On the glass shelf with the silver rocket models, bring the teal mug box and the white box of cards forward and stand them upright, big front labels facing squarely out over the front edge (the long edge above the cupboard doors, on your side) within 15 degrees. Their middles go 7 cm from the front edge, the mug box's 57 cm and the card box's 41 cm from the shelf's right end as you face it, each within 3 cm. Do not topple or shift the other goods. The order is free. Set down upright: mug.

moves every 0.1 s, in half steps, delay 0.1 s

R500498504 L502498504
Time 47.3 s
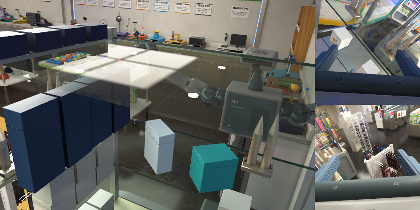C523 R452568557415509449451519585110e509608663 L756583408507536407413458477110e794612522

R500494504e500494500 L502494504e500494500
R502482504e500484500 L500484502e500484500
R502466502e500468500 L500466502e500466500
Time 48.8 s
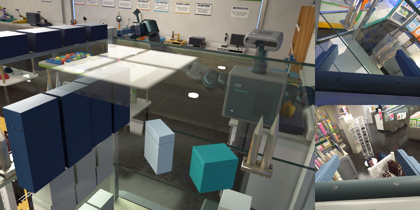C523 R452539557415509449451519585110e510577664 L756554408507536407413458477110e794581524

hold
hold
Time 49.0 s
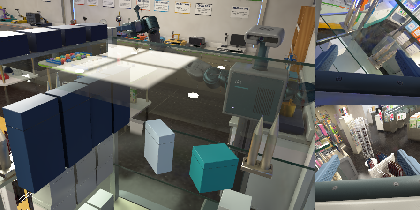C523 R452537557415509449451519585110e509577663 L756552408507536407413457477110e794581522

L500498500
hold
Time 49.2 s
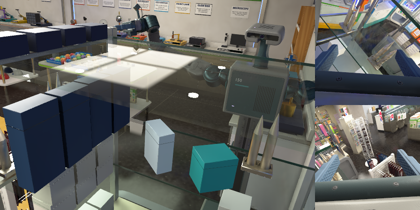C523 R452537557415509449451519585110e508577662 L756552407507536407413458477110e794581522

hold
hold
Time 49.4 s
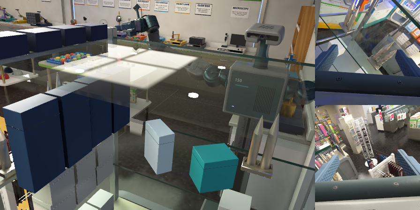C523 R452537557415509449451519585110e509577663 L756552407507536407413458477110e794581522

R504498504
R510512492496498496500
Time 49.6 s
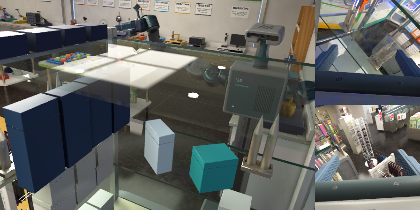C523 R452536557415509449451519585110e509577663 L756552408507536407413458477110e794581522

R519530475494494492500
R534552455488488488500
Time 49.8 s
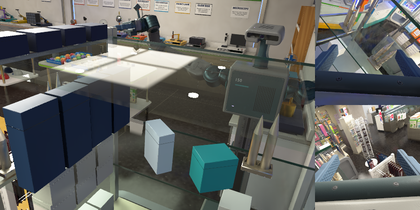C523 R453538555415510448451522584110e508578662 L756552408507536407413457477110e794581522

R546570438483484483500
R557584428477482477500
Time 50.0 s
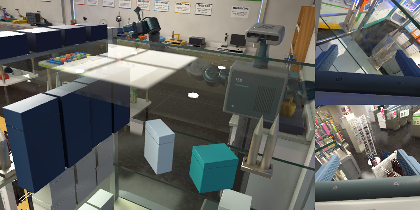C523 R456542552417511445449525582110e504585659 L756552408507536407413458477110e794580522

R563588422475480473500
R571590417473478469500e468580447
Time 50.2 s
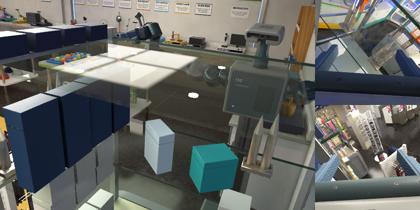C523 R461550545421513440447535577110e500593653 L756552407507536407413458477110e794581522

R573590417471478465500e474578447
R577588419469478463500e471604423
